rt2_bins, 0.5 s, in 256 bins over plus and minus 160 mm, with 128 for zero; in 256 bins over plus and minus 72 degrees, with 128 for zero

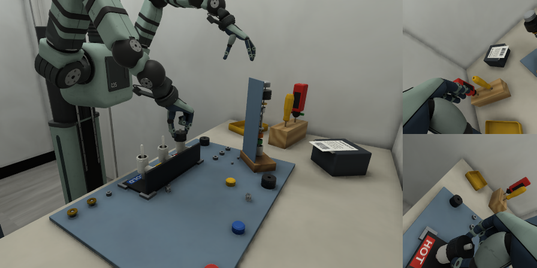R 451 -187 110, 0 0 -100, 53 85 0, 20, tips 11 17 104, 13 61 105, 5 38 54, -9 36 47. L 571 115 318, 0 0 -100, -100 0 0, 81, tips 13 10 103, 18 -89 104, 3 -89 105, -11 -90 102. Base. Camera 691 -817 352, -25 91 -34, 96 27 2

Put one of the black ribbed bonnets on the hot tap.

0 128 128 127 127 128 28 239 129 128 128 128 128 128 128 128 128 128 128 128 128 129 128 128 128 128 0 128 128 128 128 128 128 128 128 128 128 128 128 128 128 128
